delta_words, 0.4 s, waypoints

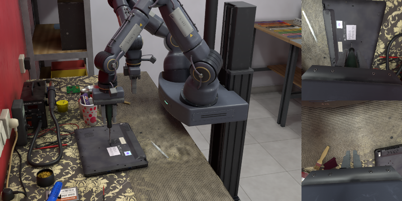R -72 625 1513, 0 100 0, 16 0 -99, 8. L -150 613 1197, 0 100 -1, -97 0 -24, 26. Base. Camera 747, 0 41 91, 100 -1 0

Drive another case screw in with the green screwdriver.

R right 0 open 1 L down 2 close 26 B500500500
